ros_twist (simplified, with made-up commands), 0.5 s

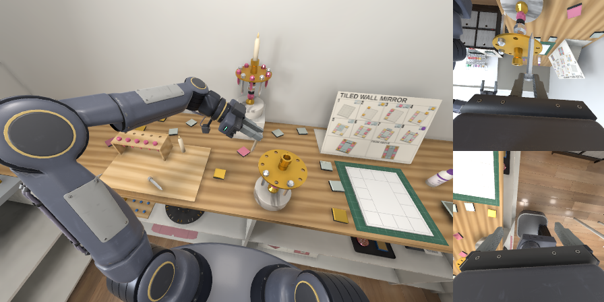R 118 -484 1192, 0 0 -100, -98 -21 0, 110. L 436 -35 1152, -5 -87 -50, 100 -6 1, 19. Base. Head 8 49. Camera 48 10 1504, 65 9 -75, 14 -99 0

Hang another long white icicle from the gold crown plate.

right_twist: {linear: {x: -0.002, y: 0.000, z: 0.000}, angular: {x: 0.00, y: 0.00, z: 0.00}}
right_gripper: {position: 0.110}
left_twist: {linear: {x: -0.007, y: -0.068, z: 0.012}, angular: {x: -0.27, y: 0.00, z: 0.37}}
left_gripper: {position: 0.015}
cmd_vel: {linear: {x: 0.000, y: 0.000}, angular: {z: 0.000}}
head: {pan: 0.00, tilt: 0.00}
